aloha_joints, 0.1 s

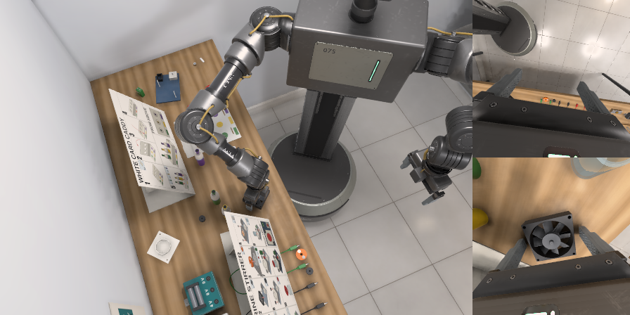R joints 83 25 -124 104 -55 -15 88, 443 -211 19, 0 0 -100, -98 22 0, 105. L joints 132 37 -124 134 -63 19 125, 399 260 327, 0 0 -100, 83 55 0, 110. Torso joints 855. Base. Camera 872 -99 1338, -39 -16 -91, -25 97 -6
[2.299, 0.649, -2.164, 2.346, -1.102, 0.326, 2.186, 1.00, 1.447, 0.444, -2.167, 1.810, -0.962, -0.254, 1.543, 0.95, 0.855, 0.000, 0.000, 0.000]

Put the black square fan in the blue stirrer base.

[2.299, 0.649, -2.164, 2.346, -1.102, 0.326, 2.187, 1.00, 1.449, 0.445, -2.166, 1.813, -0.963, -0.254, 1.545, 0.65, 0.855, 0.000, 0.000, 0.000]
